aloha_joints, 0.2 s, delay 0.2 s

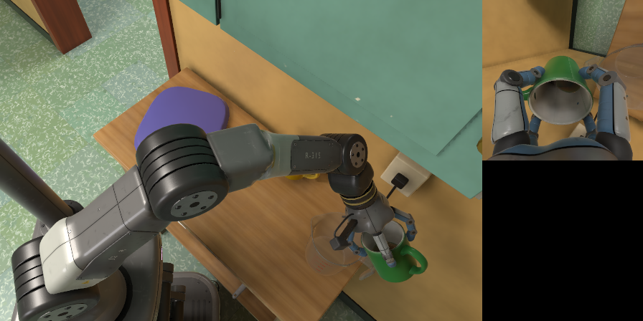R joints -21 44 78 -50 49 -41, 564 73 246, 49 -42 -76, 6 89 -46, 70, tips 0 -41 123, 39 0 123, 0 42 123, -46 0 123. Torso joints 330. Camera 276 -121 918, 3 49 -87, 100 -3 2
[-0.374, 0.762, 1.368, -0.869, 0.848, -0.724, 0.55, 0.000, -0.041, 0.123, 0.039, 0.000, 0.123, 0.000, 0.042, 0.123, -0.046, 0.000, 0.123, 0.330]

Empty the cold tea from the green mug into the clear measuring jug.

[-0.389, 0.755, 1.406, -0.948, 0.837, -0.636, 0.44, 0.000, -0.005, 0.107, -0.009, 0.000, 0.096, 0.000, -0.008, 0.097, 0.005, 0.000, 0.099, 0.330]
